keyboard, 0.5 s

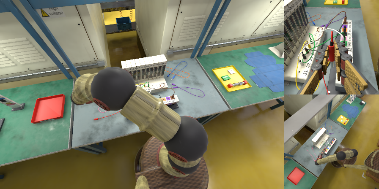R -101 662 403, 82 45 35, 39 0 -92, 12. Base. Camera 921, 0 86 52, 100 0 0

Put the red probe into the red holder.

> d15 f63 s23 i9 q20 l13 x5
